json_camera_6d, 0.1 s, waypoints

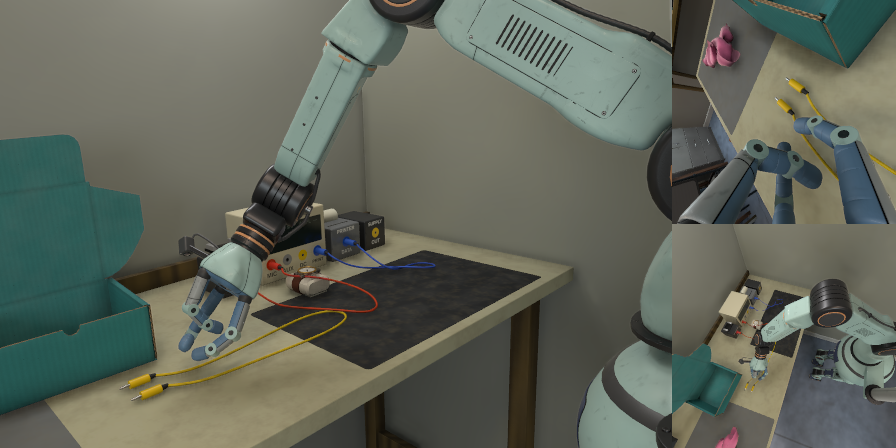R -204 163 756, -50 82 -27, 57 55 62, 31, tips 0 28 102, 19 11 146, -18 11 146. Base. Camera 391, -5 -97 -24
{"arm": {"position": [-0.204, 0.163, 0.756], "rotation": [-0.655, -0.153, 0.740, 0.568, 0.546, 0.615], "gripper": 0.031, "thumb": [0.000, 0.028, 0.102], "index": [0.019, 0.011, 0.146], "middle": [-0.018, 0.011, 0.146]}, "base": [0.000, 0.000, 0.000]}

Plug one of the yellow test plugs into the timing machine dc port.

{"arm": {"position": [-0.235, 0.194, 0.744], "rotation": [-0.633, -0.158, 0.758, 0.581, 0.551, 0.600], "gripper": 0.031, "thumb": [0.000, 0.028, 0.102], "index": [0.019, 0.011, 0.146], "middle": [-0.018, 0.011, 0.146]}, "base": [0.000, -0.001, 0.000]}
